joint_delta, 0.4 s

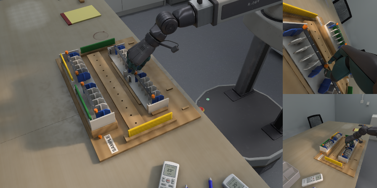R joints 10 81 43 2 -40 -32, 678 -110 95, 8 -31 -95, 97 26 0, 6, tips 15 30 122, 15 66 123, 6 36 87, -8 31 78, -18 32 70. Torso joints 621. Base. Camera 1009 598 774, -31 -62 -73, -89 46 -1

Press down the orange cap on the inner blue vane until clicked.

R542513507644437432501t500500500i500500500m500500500r500500500l500500500 B500500500
